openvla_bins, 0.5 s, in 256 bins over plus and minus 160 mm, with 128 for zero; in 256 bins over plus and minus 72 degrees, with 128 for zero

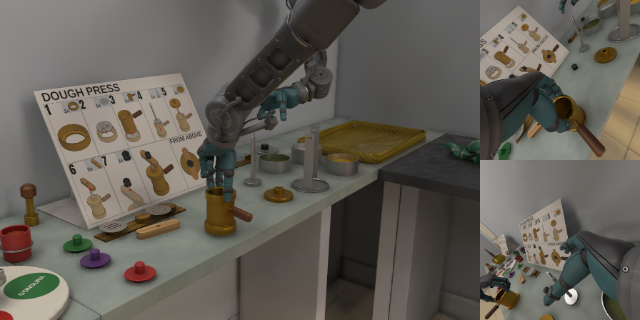R 62 -121 1408, -35 65 -67, -92 -11 38, 96, tips 15 -12 123, 23 106 124, 6 106 125, -10 40 66. L -40 63 1087, 0 96 27, 36 25 -90, 56, tips 15 -10 124, 23 -81 125, 6 -81 125, -10 -43 56. Base. Camera 1215, 1 -96 -28

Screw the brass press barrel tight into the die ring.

128 128 128 128 128 128 255 128 128 128 128 128 128 128 128 128 128 128 128 128 137 130 128 128 128 109 128 128 128 128 128 128 128 128 128 128 128 128 128 128 128
